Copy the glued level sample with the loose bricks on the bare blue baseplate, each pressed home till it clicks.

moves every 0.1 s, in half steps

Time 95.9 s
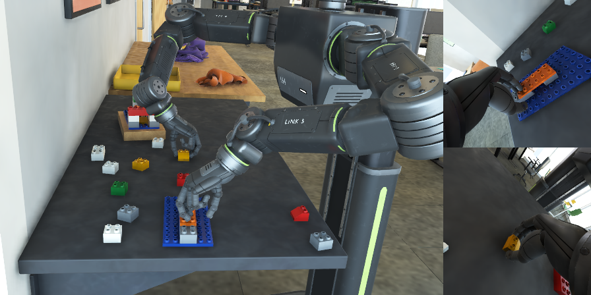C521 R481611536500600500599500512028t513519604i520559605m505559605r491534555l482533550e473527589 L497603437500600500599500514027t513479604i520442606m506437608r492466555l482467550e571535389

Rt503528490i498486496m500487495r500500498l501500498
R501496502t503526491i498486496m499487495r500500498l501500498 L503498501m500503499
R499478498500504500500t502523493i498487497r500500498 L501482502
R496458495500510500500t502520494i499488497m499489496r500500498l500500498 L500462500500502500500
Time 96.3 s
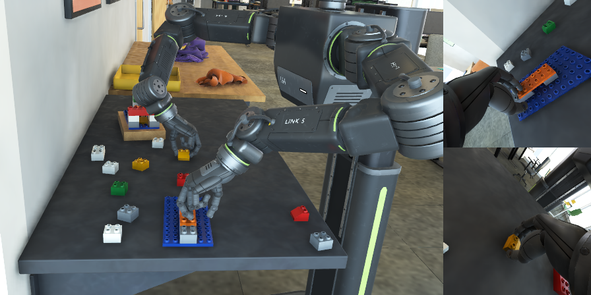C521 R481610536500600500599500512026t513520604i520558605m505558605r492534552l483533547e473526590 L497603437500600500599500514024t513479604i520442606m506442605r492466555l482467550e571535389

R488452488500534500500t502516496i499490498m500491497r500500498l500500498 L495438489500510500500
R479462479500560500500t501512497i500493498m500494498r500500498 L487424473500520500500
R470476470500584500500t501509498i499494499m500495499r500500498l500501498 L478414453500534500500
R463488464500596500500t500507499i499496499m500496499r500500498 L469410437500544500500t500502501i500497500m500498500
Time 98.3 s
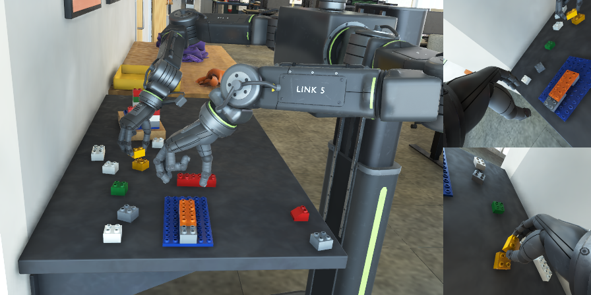C521 R451600507501600501422501437027t513518604i520558606m505558605r492536547l482535543e474531594 L490579423500600500598500481052t513493604i520429605m506428605r492466555l482467550e581527389

R464492460499598503500t501510498e473512398
R471494467499582503500t501512498e477488403
R478494477501562502500t501515497i499493499m499494498e484474417
R488496488502536504500t502517496m499493498e491476447
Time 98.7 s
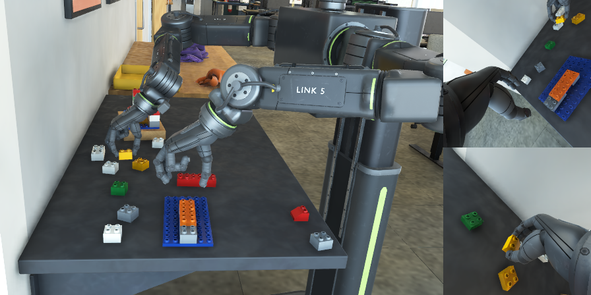C521 R446599501501600500402501482027t513518605i520558605m506558605r492536547l482535543e470530578 L490579423500600500598500481052t513493604i520429605m506428605r492466555l482467550e581527389

Ri499492498e495484471
Rt501515497i499492498
Rt501513497i499493498m500494498
Rt501512497
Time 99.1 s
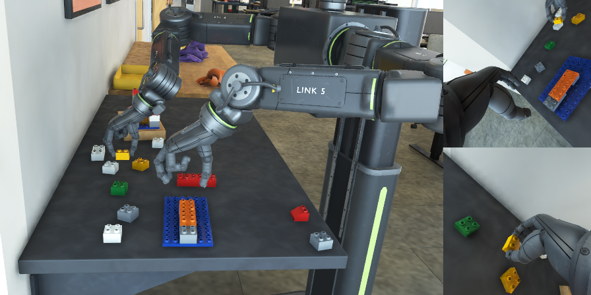C521 R445599501500600500401500489027t513518605i520558605m505558605r492536547l482535543e470528575 L490579423500600500598500481052t513493604i520429605m506428605r492466555l482467550e581527389

Ri499494498m500495498
hold
Rt501514497m500494498
Rt501518496i499491498m500492498 L502498504
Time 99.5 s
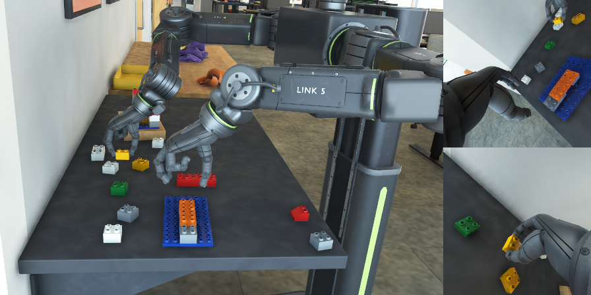C521 R445599501500600500401500489027t513518604i520558605m505558605r492536547l482535543e470528575 L490579423500600500598500481052t513493604i520429605m506428605r492466555l482467550e581527389

Rt502521495i499490498m500491497
hold
Rt501519495
Rt501516496i499491498m499492497
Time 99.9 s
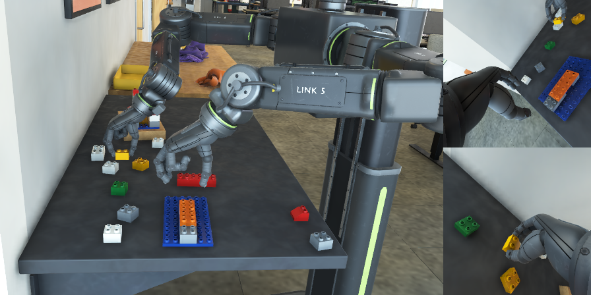C521 R445599501500600500401500489027t513519605i520558605m506558605r492536547l482535543e470528575 L490579423500600500598500481052t513493604i520429605m506428605r492466555l482467550e581527389

Rt501513497i499493498m499493498
Rt501510498i500494499m499495499
Rt501509498i500495499 B498504500
B492513500
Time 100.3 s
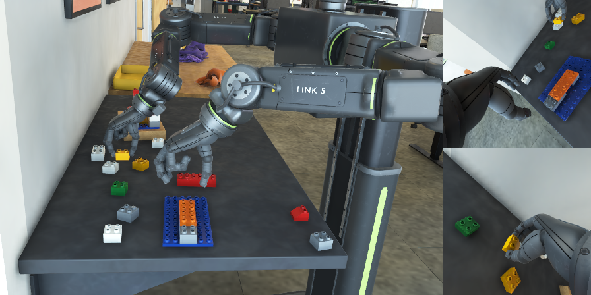C521 R445599500500600500401500489028t513518605i520558606m505558605r492536547l482535543e470528574 L490579423500600500598500481052t513493604i520428605m506428605r492466555l482467550e582527389

Rt500508498m500496498 B485525500
Rt500509498 L509498496 B479536500
Rt500510498m500495498 B474546500
Rt501514497i499493498m500494498 B469553500
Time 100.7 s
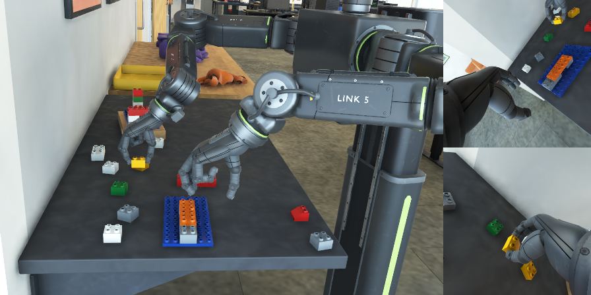C521 R459599488500600500401500489028t513518604i520558605m505558605r492536547l482535543e481528564 L504579410500600500598500481052t513493604i520428605m506428605r492466555l482467550e593527378

Rt501518496i499491498m500492498 B467556500
B467556500
B469554500
Rt502516496 B471549500
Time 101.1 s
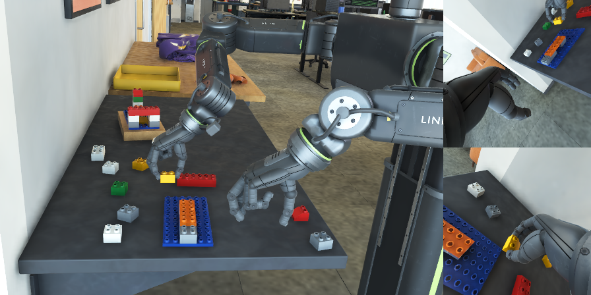C521 R479599469500600501401500489027t513519605i520558605m505558605r492536547l482535543e501528546 L523579392500600500598500481052t513493604i520428605m506428605r492466555l482467550e612527360

Rt501514497i499492498m500493498 B476541500
Rt501512498i499493499m500494498 B482531500
Rt501511498i499494499 B489519500
Rt501510498i499495499m500495498
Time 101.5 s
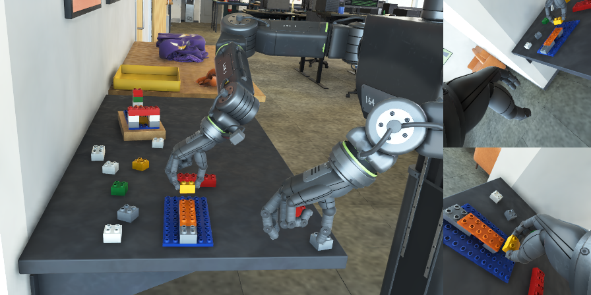C521 R488599460500600501401500489027t513518605i520558606m505558605r492536547l482535543e512529535 L533579383500600501598501481052t513493604i520428605m506428605r492466555l482467550e623527349

Rt501508499i499496499m500496499
Rt501507499m499497499
Rr500499501
Rt501507499i500497499l500500501
